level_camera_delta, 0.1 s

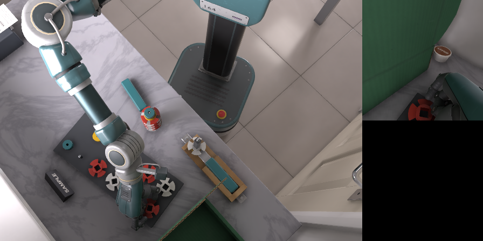R -87 957 3, 40 90 -17, -40 1 -92, 29, tips 16 17 107, 16 78 108, 6 44 71, -10 40 63, -21 40 57. Camera 981, -1 97 25, 100 1 0

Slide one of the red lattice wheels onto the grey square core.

R510470518498506495485t500508498i501492498m500500498r500500498l500500499
